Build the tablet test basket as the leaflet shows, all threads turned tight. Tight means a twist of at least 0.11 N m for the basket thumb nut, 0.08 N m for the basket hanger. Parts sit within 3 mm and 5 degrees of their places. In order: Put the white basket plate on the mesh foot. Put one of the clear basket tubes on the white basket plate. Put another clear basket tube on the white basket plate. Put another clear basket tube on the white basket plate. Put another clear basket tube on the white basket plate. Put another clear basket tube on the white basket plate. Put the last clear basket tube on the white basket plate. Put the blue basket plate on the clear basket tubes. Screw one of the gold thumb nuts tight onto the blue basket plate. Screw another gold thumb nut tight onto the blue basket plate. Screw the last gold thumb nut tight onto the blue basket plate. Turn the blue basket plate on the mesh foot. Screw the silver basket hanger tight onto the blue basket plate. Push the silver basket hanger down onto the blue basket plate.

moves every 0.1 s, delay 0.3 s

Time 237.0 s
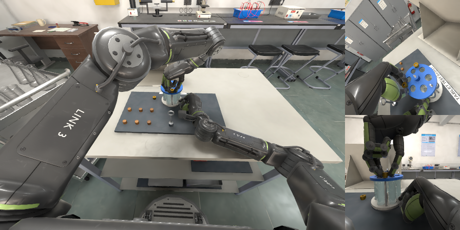C548 R511599365450558564534445576000t521544581i517551625m506543574r490541566l478539560e598595286 L500575360491600500600509501011t515469625i524442626m506443626r490460566l479461559e477525308 E502548

L501502502499523500500t502483494i498510496m499508496r500500497l501499498e472488506
L501501502499535500500l500500498e456491511
L501501502500543499500r500500497l500500498e447497513
L501501503500550499500r500500497l500500498
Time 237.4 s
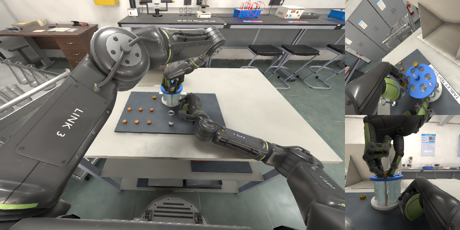C548 R511599365450558564534445576000t521544581i517551625m506543574r490541566l478539560e598595286 L500575360491600500600509497008t515466624i524443626m507443625r490460563l479461556e476524308 E502548

L501500502500555499500e440493503
L501500502500557500500r500499498l500499498
L501500502500558500500
L501500501500558500500
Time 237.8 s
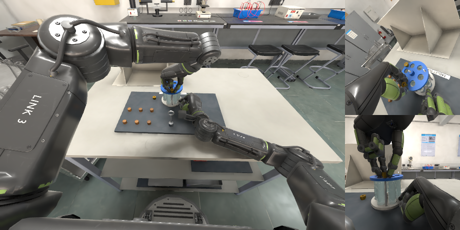C548 R511599365450558564534445576000t521544581i517551625m506543574r490541566l478539560e598595286 L500575360493600505579509440007t515466624i524444626m506443625r490460560l479461554e455521313 E502548

L500501501499555500500t500484494r499499499l500499499
L500500502499552500500e452517490
Ri500501500 L501500502499548499500
L501500502500543499500r500499499l500499499
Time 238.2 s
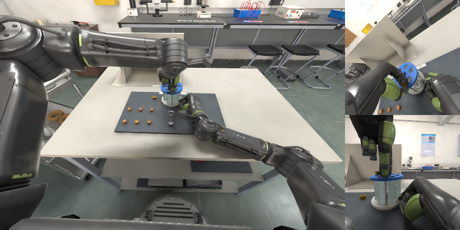C548 R511599364450558564534445576000t521544581i517551625m506543574r490541566l478539560e598595286 L500576360499600509507509401007t515466624i524444626m506443625r491459558l479460552e429522312 E502548

L501500503500540499500
L501500504499539500500
Ri499502500 L501500504499539500500e502531508
L502500504499539500500e511540512
